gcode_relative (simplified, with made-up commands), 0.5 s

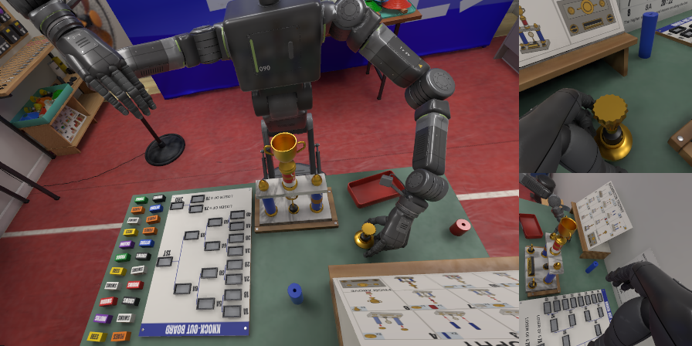R 399 -294 1370, 0 0 -100, 64 77 0, 96, tips 15 -12 123, 21 106 124, 4 106 125, -13 107 122, -28 104 102. L 557 217 885, -13 -49 -86, -97 25 0, 57, tips 15 2 124, 15 -96 125, 6 -44 74, -10 -40 66, -21 -39 59. Base. Camera 828 28 1641, -59 -15 -80, -1 98 -18

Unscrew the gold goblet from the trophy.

T2 G91 G1 X5.3 Y33.4 Z67.8 A0.3 B0.2 C0.0 S71.6
T2 M100 (thumb) -0.1 4.7 -1.4
T2 M100 (index) -0.1 -5.0 -1.4
